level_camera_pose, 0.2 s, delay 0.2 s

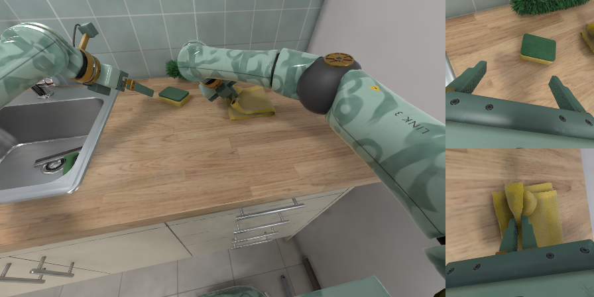R 35 317 521, 48 73 49, 78 -61 13, 9. L -267 260 467, 31 71 64, 90 0 -44, 110. Camera 1265, 0 76 65, 100 0 0
R509579380548573549578439513009 L433565367531571564590500456110

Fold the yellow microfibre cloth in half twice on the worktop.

R510580380550572549577438513045
